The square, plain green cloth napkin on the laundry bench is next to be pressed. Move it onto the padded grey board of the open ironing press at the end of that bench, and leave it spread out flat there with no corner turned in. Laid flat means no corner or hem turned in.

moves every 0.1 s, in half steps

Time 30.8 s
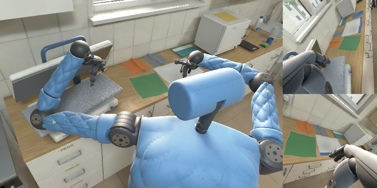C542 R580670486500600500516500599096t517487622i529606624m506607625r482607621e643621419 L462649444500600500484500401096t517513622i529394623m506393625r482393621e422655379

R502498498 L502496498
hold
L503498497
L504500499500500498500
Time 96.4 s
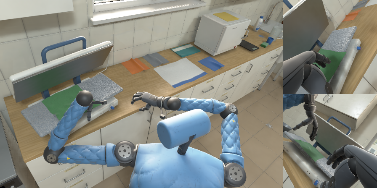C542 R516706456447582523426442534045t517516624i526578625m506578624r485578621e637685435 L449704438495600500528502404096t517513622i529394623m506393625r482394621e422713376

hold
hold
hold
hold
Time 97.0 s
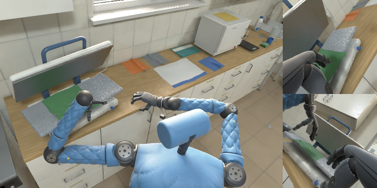C542 R516706456447582523426442534045t517516624i526578625m506578624r485578621e637685435 L449704438495600500528502404096t517513622i529394623m506393625r482394621e422713376

hold
hold
hold
hold
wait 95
done
